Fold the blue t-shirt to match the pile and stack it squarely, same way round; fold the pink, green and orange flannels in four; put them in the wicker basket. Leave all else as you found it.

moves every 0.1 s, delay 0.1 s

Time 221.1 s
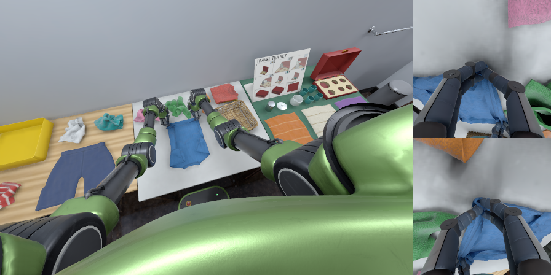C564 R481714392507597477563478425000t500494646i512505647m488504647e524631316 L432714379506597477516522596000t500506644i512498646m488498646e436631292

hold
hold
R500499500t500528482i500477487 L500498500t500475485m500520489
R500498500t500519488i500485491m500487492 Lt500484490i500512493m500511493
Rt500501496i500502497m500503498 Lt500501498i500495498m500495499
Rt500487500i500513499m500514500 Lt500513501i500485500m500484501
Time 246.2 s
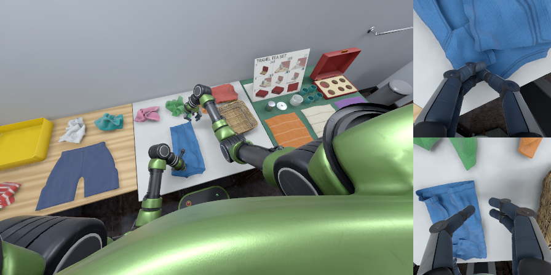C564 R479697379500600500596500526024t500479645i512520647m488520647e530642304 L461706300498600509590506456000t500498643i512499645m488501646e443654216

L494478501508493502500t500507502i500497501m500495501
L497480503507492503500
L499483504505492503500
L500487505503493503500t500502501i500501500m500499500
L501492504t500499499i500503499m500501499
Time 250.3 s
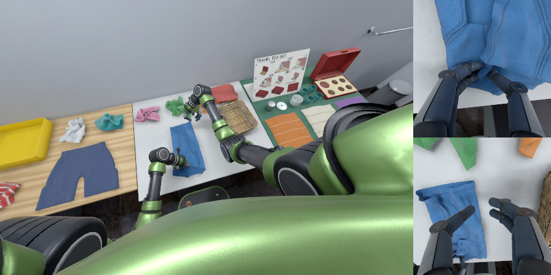C564 R479697379500600500596500526024t500479645i512520647m488520647e530642304 L463715303501600500600499502000t500510646i512493647m488493647e443654216

Lt500494499i500506499m500507499
Lt500497499i500503499m500503499
Lt500487494i500511495m500511495
Lt500477487i500519490m500519490
Lt500470481i500524486m500525486
hold
L500498499
L500495499501501501500
L499491499
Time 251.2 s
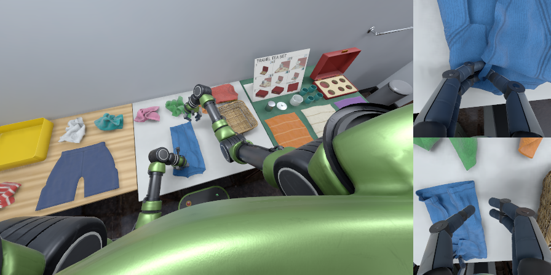C564 R479697379500600500596500526024t500479645i512520647m488520647e530642304 L462714303501600500600499502000t500508646i512496647m488496647e443654216

L499489498502502501500
L499488498502502501500
L499489498502502501500
L499490499
L499493499
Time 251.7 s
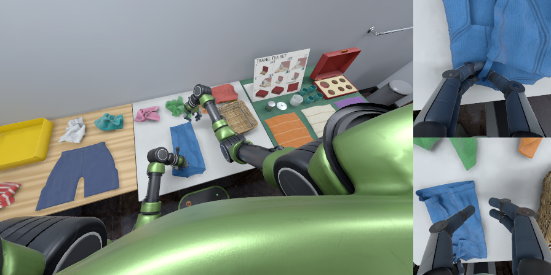C564 R479697379500600500596500526024t500479645i512520647m488520647e530642304 L462710302499600503600501499000t500508646i512496647m488496647e443654214

hold
hold
hold
L498495499501500500500
L496491498502499501500
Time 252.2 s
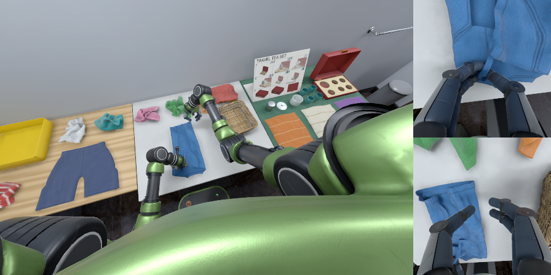C564 R479697379500600500596500526024t500479645i512520647m488520647e530642304 L461709302499600503600501499000t500508646i512496647m488496647e443654214

L494485498
L494481499502497501500
L495476501503496502500
L498474504503494503500
L502477507502492505500
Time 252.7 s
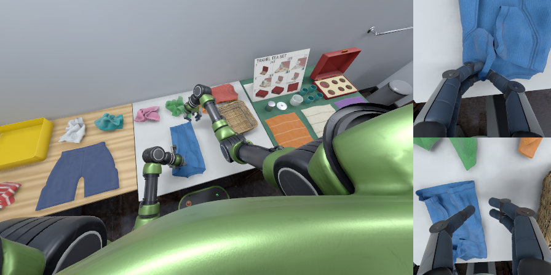C564 R479697379500600500596500526024t500479645i512520647m488520647e530642304 L459701303497600507600503503000t500508646i512496647m488496647e443653212

L507484510501490506500
L515493513499488508500
L521500515497487509500
L525505516495487509500
L525508515495488509500
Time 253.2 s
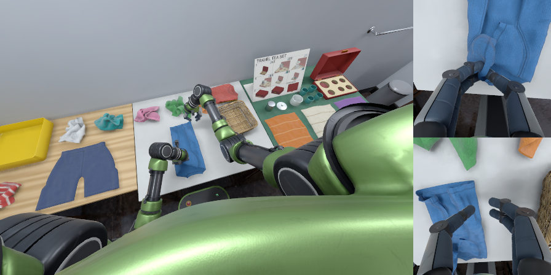C564 R479697379500600500596500526024t500479645i512520647m488520647e530642304 L465698308485599503597514520000t500508646i512496647m488496647e442654219

L524511514494489509500
L522514513494490509500
L520517511494491509500
L518520509495492508500
L515521507496494507500
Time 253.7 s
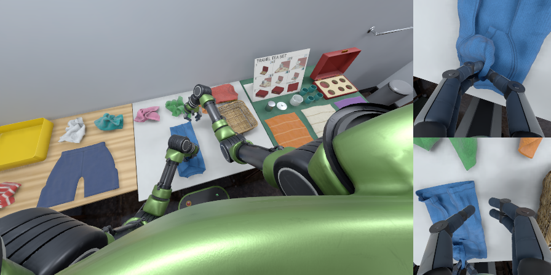C564 R479697378500600500596500526024t500479645i512520647m488520647e530642304 L473704313472596491590529532000t500507646i512496647m488496647e444655232

L512520506497495507500
L509517504498497505500
L507514503499498504500
L503509501
hold
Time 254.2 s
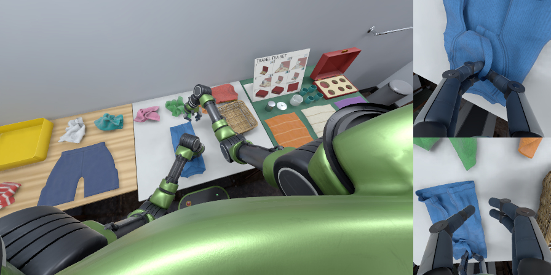C564 R479697378500600500596500526024t500479645i512520647m488520647e530642304 L477711315465593486586537535000t500507646i512496647m488496647e447655237

hold
L500500499500500500500
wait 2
Rt500502499i500498499m500498499 L501499499t500475485i500521489m500520489
Rt500506499i500495499m500495499 L501498500t500489493i500507495m500507495
Rt500502500i500498500m500498500 L502497500t500506499i500491499m500491499
Rt500505499i500496499m500496499 L503497500t500512500i500486499m500486499
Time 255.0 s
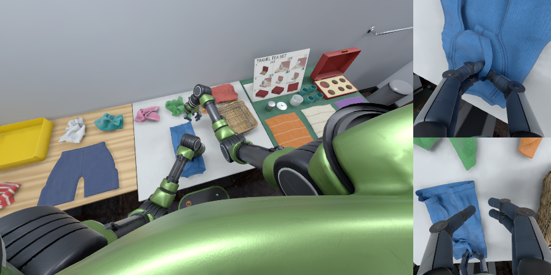C564 R479697378500600500596500526018t500482645i512517646m488517646e530642304 L477711315465593486586537535000t500508645i512495646m488495647e447655238

Rt500497501i500502501m500502501 L504496500t500514501i500485500m500485500
R501499499t500497501 L504495500t500509501i500491501m500490501
R506498497 L507490501501500498500t500503501m500496501
R512496495m500501500 L508484501502500495500i500500501
R520494489500501501500 L507479500503500492500t500499500m500501500
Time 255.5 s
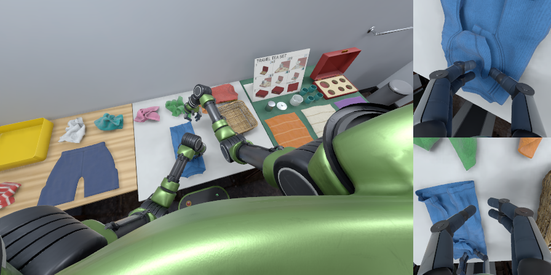C564 R480697378500600500596500526021t500480646i512518647m488518647e531642303 L479709316466593487586536535023t500521646i512480647m488480647e447655238

R526493484 L502477498504500490500
R531493476499501502500 L494477494504500490500
R534493470499502502500 L487479490505500489500
R534494465499502503500 L480483486505500489500
R530495461499502503500 L478487484505500488500
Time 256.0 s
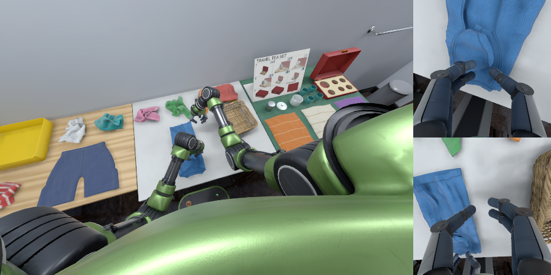C564 R491694370498600500597502525021t500480646i512519647m488519647e539649291 L478700314480598492591521537022t500520646i512481647m488481647e443655230

R523497458499502502500 L477491484504500490500
R517498457499502502500 L478496484503500492500
R512500455499502501500 L477499485503500493500
R509502453499502501500 L476501484502500494500
R507503452499502501500 L476501484502501494500
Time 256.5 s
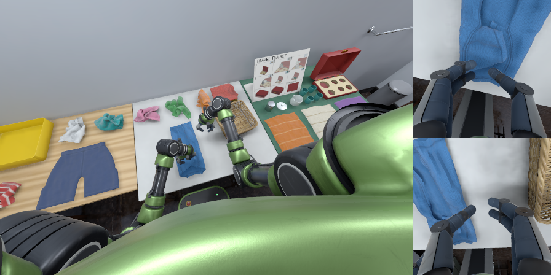C564 R500693353494600499597506522021t500480646i512519647m488519647e545654274 L469698309494600498593507537022t500520646i512481647m488481647e441654218

R505504451499502501500 L476501484502501495500
R504505451499502501500 L479502484502501495500
R503505451499502501500 L482502485502500495500
R501506452 L488503487502501495500
R500507453499501501500 L492503488502501496500
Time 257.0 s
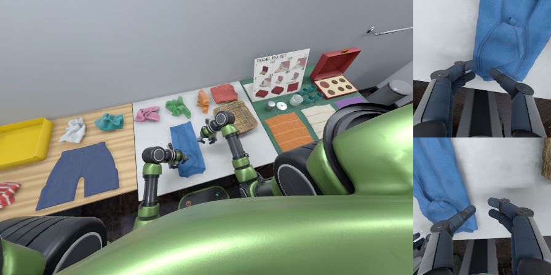C564 R501695333493600498598507519021t500480646i512519647m488519647e552655255 L460698303502600500593498537022t500520646i512481647m488481647e444653210

R497509455 L497505489501501497500
R494511456500501501500 L500506489501501497500
R492513458 L501508489
R490514460 L502509490501501498500
R491512467 L502508492
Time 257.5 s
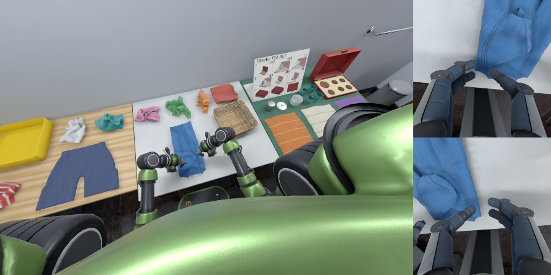C564 R499700314492600498598508518021t500480646i512519647m488519647e560653241 L459701298507600502593493535022t500520646i512481647m488481647e445652205

R492510475 L502507494
R495507485 L501504496500500499500
hold
R499501497
hold
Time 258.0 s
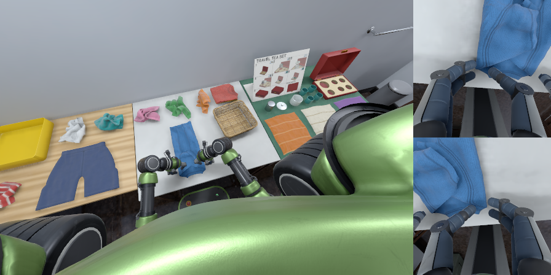C564 R496703306492600498598508517021t500480646i512519647m488519647e564651238 L459703296508600502593491535022t500520646i512481647m488481647e446651203

hold
hold
R500504499 L500504499500500501500
R499508499500501499500 L500508499500499501500
R498515498501502498500 L500515498500498502500
R498519498501503497500 L500519498500497503500
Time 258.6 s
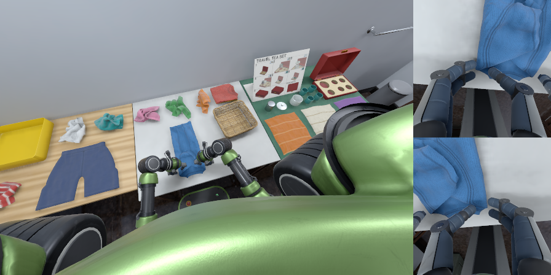C564 R496705306493600498598508517021t500480646i512519647m488519647e564651238 L459706296507600502593492536022t500520646i512481647m488481647e445651203

R498522498 L500522498
R499523498 L500523498
R500520499 L500520499500499501500
R500515499 L500516500
R500509499 L500509500
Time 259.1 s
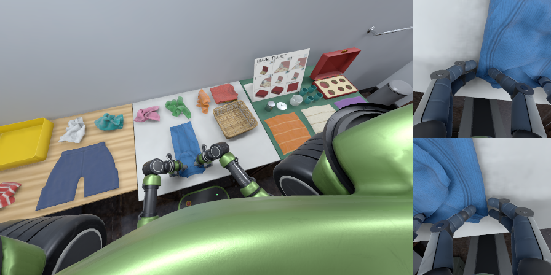C564 R495714305495600499599505515021t500480646i512519647m488519647e565651238 L459714296505600502592495538022t500520646i512481647m488481647e445651202

L500504500500500500500
hold
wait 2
R499501500t500505500i500494500m500495500 L501501500t500495500i500506500m500505500
R498500500 L502501500
R497500500t500505500i500494500m500495500 L503501500t500495500i500506499m500505500
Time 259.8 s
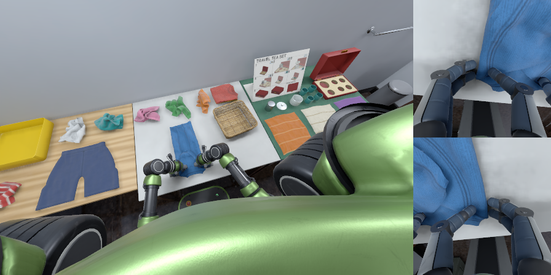C564 R495715305494600499599506515017t500482645i512516647m488517647e565651239 L459715296505600502592495538017t500517645i512484647m488483647e445651203

R497501499t500505500i500494500m500495500 L503501500t500495500i500506499m500506500
R497501499t500505500i500494500m500495500 L503501501t500495500i500506500m500506500
R497501499t500505500i500494500m500494500 L503501501t500495500m500506500
R497501499t500505500i500494500m500494500 L503501501t500495500i500505500m500506500
R497501499t500505500i500493499m500494499 Lt500495500i500506499m500506499
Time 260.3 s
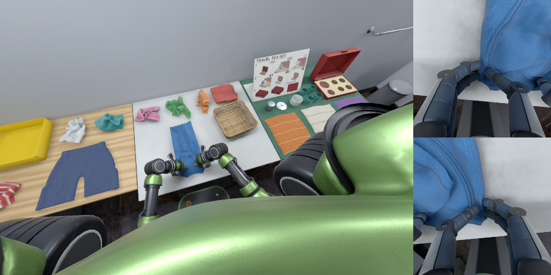C564 R494715305494600499599506515003t500489646i512508647m488510647e565652239 L461715297505600502592495538003t500511645i512490647m488491647e444651203

Rt500506500i500492499m500493499 L502501500t500495500i500507499m500507499
Rt500500499m500493499 Lt500500499i500507499m500507499
Ri500496498m500493499 Lt500500499i500508499m500507499
Rt500508497i500492496m500494497 Lt500488495i500510495m500510495
Rt500519492i500485492m500487493 Lt500476489i500517491m500516491
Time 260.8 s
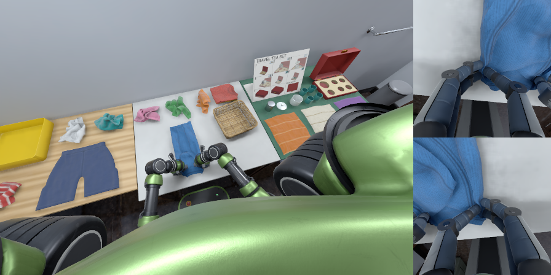C564 R493715305494600499599506515000t500488646i512505648m488506648e565652240 L461715297505600502592495538000t500512646i512495648m488495648e444651203

R500500500t500528485i500478488m500480488 Lt500469482i500523486m500522486
R500497500502501499500t500530482i500475486m500477487 L500497500501500501500
R500492500503502499500 L500493500502499502500i500522487
R500486501505502498500t500528483 L500486501503498504500
R500481502506503498500 L499481502504497504500
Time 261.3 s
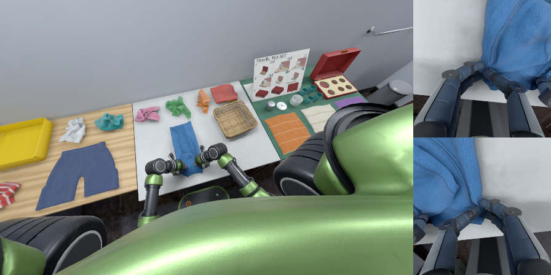C564 R493714305495600501599504514000t500492645i512504647m488505647e566651239 L461714297504600503592495538000t500508645i512496647m488495647e443651202

R499477503506503498500 L499477503504497504500m500522488
R498475504506504499500 L499475504505496504500
R498474506505504500500 L498474506504496503500
R498475508504505501500 L498474508504495502500
R498476509503505501500 L497476509503495501500
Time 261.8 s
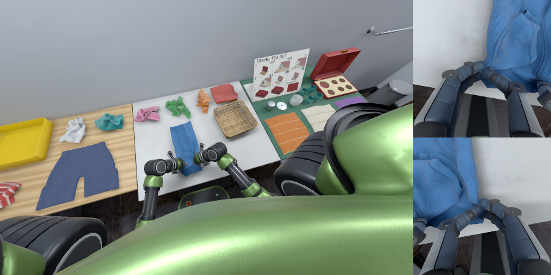C564 R493704307497600509600502509000t500492645i512504647m488505647e568651239 L460704299498600509590498543000t500508645i512496647m488495647e442650200

R497478510503505501500 L497478510503495501500
R497482509502504501500 L497482509503496500500
R498486507502503501500 L497486507502497500500
R499491505 L499492504501498500500
hold
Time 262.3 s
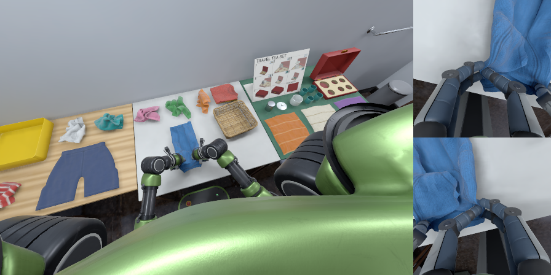C564 R492696311496599513600503503000t500492645i512504647m488505647e567651240 L459696303497599513588497548000t500508645i512496647m488495647e442650201

R500499500
hold
hold
R499496503500503500500 L499495503500498500500
R498490507499505500500 L497490507500496499500
R496484514499508501500 L495484513500492499500
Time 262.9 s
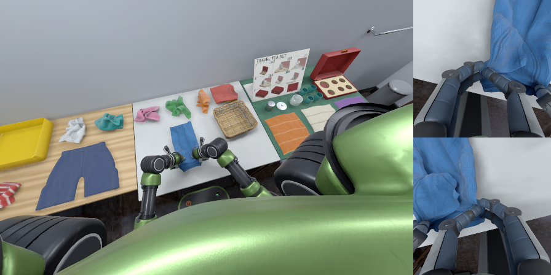C564 R491695312496599513600503501000t500492645i512504647m488505647e566652241 L459695304496599513587497549000t500508645i512496647m488495647e442651203

R495480518498510501500 L494480517499490498500
R493477523498512501500 L493478521499488498500
R493477526498513501500 L493477524499487498500
R492479529498514501500 L492479527498486498500
R492482529498514501500 L491482529498486498500
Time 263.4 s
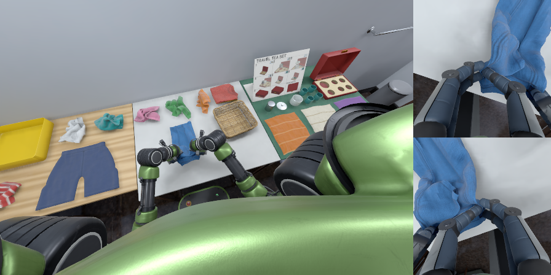C564 R489687321497599511599505486000t500492645i512504647m488505647e559654248 L456687312497599511578495562000t500508645i512496647m488495647e443653212

R491485531497514500500 L490485530497486498500
R491487532497514500500 L490487532497486499500
R491488534496514500500 L490488533497486499500
R490490534497514500500 L490490534497486499500
R491493535496514499500 L489493535497486498500
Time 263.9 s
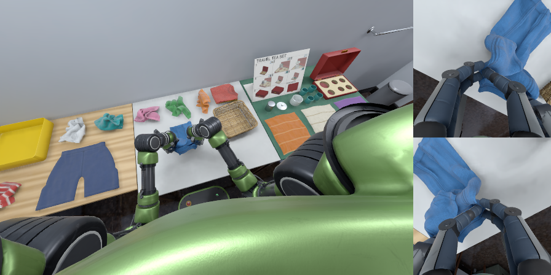C564 R485681334498600506594504466000t500492645i512504647m488505647e549655260 L452681325498600506564497577000t500508645i512496647m488495647e443655228

R490496534496513499500 L489496535497487498500
R490499535496513499500 L489499535496487498500
R490503535495512499500 L490503535495488499500
R491506535495513498500 L490506534494487499500
R491509535495512498500 L490509534494488499500
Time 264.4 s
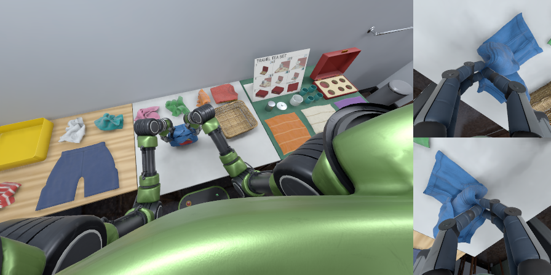C564 R481680349501600499586499448000t500492645i512504647m488505647e540654274 L448681340500600499548501588000t500508645i512496646m488495647e443654245

R491511533495512498500 L490511532495488499500
R491513531495511498500 L490513531495489499500
R492517528495510498500 L491517529495490499500
R492521527495508498500 L492520527494492499500
R493525525495508498500 L493525525494493500500
